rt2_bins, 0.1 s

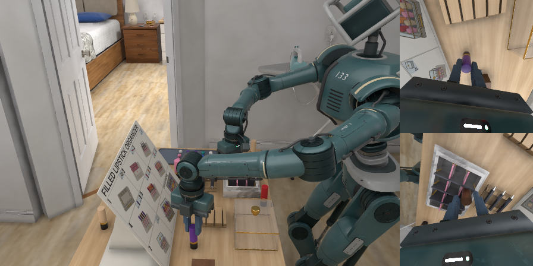R 448 72 78, 0 0 -100, 77 64 0, 33. L 557 379 70, -1 0 -100, -94 35 1, 22. Base. Camera 462 1108 736, 9 -89 -44, -100 -9 -1

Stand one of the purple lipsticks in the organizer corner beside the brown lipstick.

0 126 127 140 128 128 132 180 128 128 128 128 128 128 226 128 128 128
